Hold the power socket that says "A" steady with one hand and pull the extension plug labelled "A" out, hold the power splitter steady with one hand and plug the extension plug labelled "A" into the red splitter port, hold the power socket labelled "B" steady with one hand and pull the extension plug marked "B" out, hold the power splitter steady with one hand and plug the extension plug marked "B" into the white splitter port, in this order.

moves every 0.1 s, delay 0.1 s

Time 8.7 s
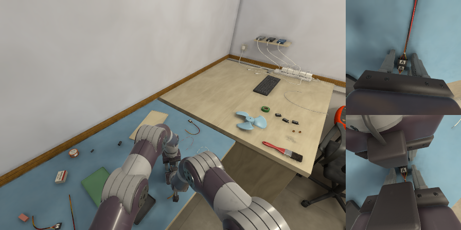C538 R502702376488574566598500518044e522597311 L499707385500600500598500520044e485598339

R499498505 L501498497500499500500
R500499501
hold
L500499499
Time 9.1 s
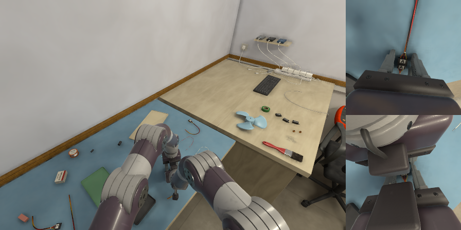C539 R501702377488574566598500518044e522598311 L499706384500600500598500521044e485597338

R501499499500500500460 L500499499500500500460
R500499499500500500460 L500499499500500500460
R500499499500500500476 L500499499500501500475
R501499499
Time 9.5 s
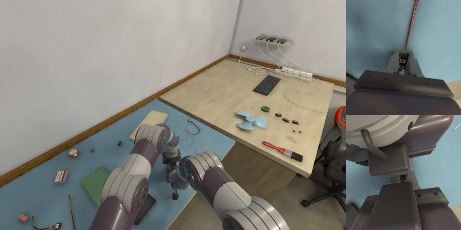C539 R501702377487575565598500519023e522597311 L499706384500600500598500521026e485597338

hold
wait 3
L499499502
L498499506
R501499498 L498499509
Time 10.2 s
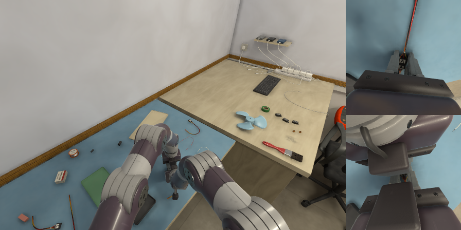C539 R501702378487574566598500518023e522598311 L499706384500600499598500520026e485597338

L497499512
L497499514
L498499510
L499498506
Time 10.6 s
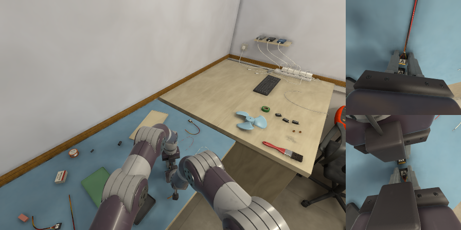C539 R501702377487575565598500519023e522597311 L498706389500600499598500520026e484600339

L500499501
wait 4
L501499499
hold
hold
hold
R500499499500500500517
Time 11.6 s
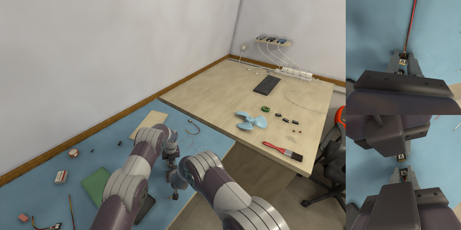C539 R501702377487575565598500519023e522597311 L498706390500600500598500520026e483602340

hold
hold
R501499499
R501495499 L501495498
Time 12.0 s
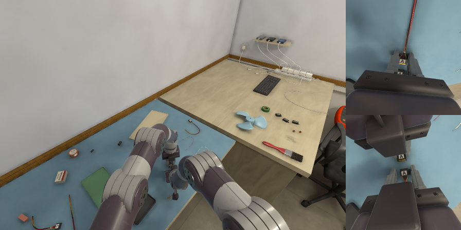C539 R501702377488575565598500519040e522597311 L498706390500600500598500520026e483602340

R501488499 L500488498
R502484498 L499480500501499500500
R504484496499500499500 L498474502
R510482493498499498500 L493467507502498500500
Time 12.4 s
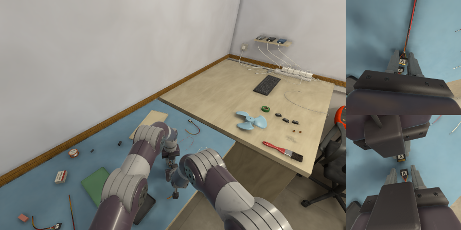C539 R502698377487575565598500519040e523594310 L497702390500600501598500521026e483598339

R519478491497498495500 L486459515505496499500
R527477488496497493505 L480456520507494498500
R531478487495496492500 L475457523508493498500
R533480485495494490510 L470459525509493499500
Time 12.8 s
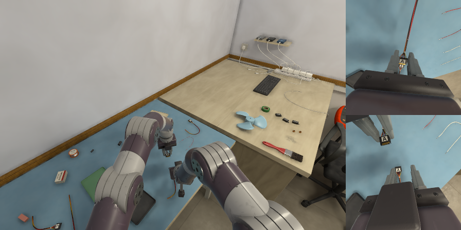C539 R509689373490578562598495522040e527584308 L492686397502600507597496526026e478587337

R534481483495492489500 L467462524509492499500
R533483481493489489505 L464464521510492499500
R531485479492486488500 L462465517510492499500
R528488476490482487505 L460466512510491499500
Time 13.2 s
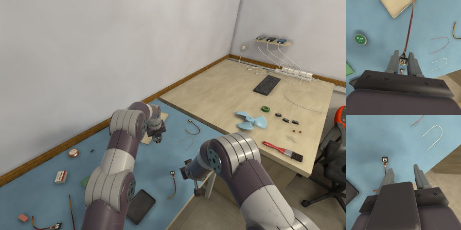C539 R523681366495584554592483534055e535572304 L478669407503598521593490536026e470578334

R522491474488476488500 L459471503508491500500
R514495476488475491500 L466479496506492501500
R506499481491479494500 L477488491503495501500
R501501488494485496500 L489495491501498500500
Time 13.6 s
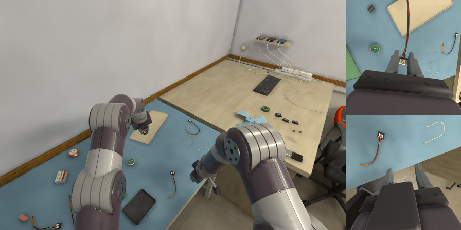C538 R532677357495592539573477564060e542563302 L461657410500594533587484546026e461569329

L496498495500499500500
L500499498
hold
hold
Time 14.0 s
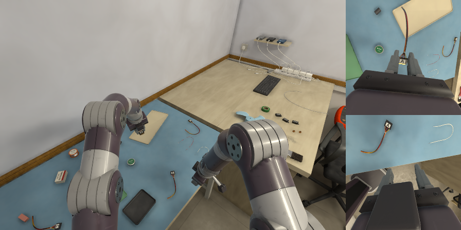C539 R532677354493594534563478575060e542562303 L458656408499594534586484548026e460567327

hold
hold
R501500499
hold
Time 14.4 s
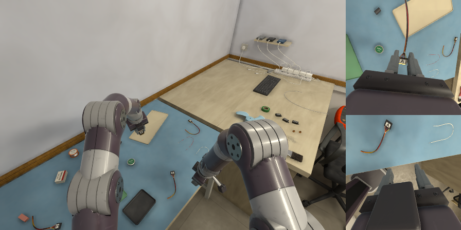C538 R532677354493594534563478575060e542562303 L458656408499594534586484548026e460566327

hold
hold
hold
B500504506
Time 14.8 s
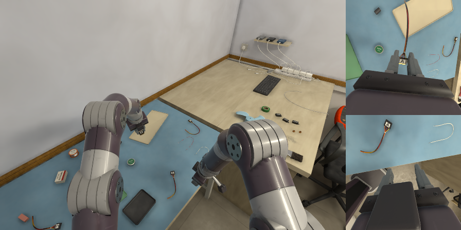C539 R532677354493594534563478575060e542562303 L458656408499594534586484548026e460567327

B500510516
B499517527
R497499499 B498525538
B498531549
